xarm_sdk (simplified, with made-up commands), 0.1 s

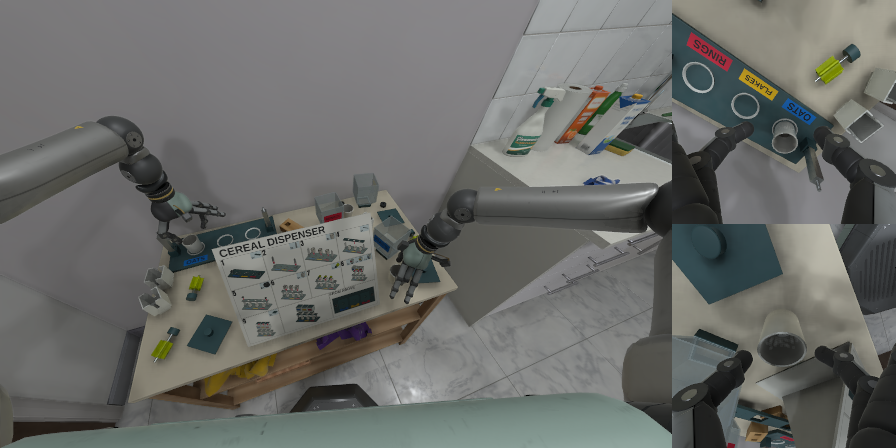R 495 -232 68, 7 25 -97, -96 28 0, 63, tips 0 -41 145, 23 103 129, 0 39 146, -23 103 129. L 604 420 173, 0 0 -100, -74 68 0, 60, tips 0 40 145, 23 -103 129, 0 -38 147, -23 -102 129. Base. Head -3 48. Camera 134 -4 708, 66 -4 -75, -6 -100 0
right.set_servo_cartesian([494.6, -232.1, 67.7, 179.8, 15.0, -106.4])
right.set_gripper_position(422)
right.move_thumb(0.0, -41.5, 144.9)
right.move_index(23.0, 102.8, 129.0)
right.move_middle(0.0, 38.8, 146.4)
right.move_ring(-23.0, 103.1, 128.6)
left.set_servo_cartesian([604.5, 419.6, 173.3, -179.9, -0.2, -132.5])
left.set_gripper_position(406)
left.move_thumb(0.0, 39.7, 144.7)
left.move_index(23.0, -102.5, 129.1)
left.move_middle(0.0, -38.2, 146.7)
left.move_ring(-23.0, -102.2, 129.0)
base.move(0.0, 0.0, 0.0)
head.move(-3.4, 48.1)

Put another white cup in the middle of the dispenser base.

right.set_servo_cartesian([494.7, -231.9, 53.8, 179.9, 15.0, -106.4])
right.set_gripper_position(364)
right.move_thumb(0.0, -36.5, 144.9)
right.move_index(23.0, 103.1, 129.2)
right.move_middle(0.0, 33.8, 146.4)
right.move_ring(-23.0, 103.0, 128.7)
left.set_servo_cartesian([604.5, 419.4, 173.4, -180.0, -0.1, -132.5])
left.set_gripper_position(414)
left.move_thumb(0.0, 40.1, 144.7)
left.move_index(23.0, -101.7, 129.9)
left.move_middle(0.0, -38.6, 146.7)
base.move(0.0, -0.1, 0.0)
head.move(-3.4, 47.9)
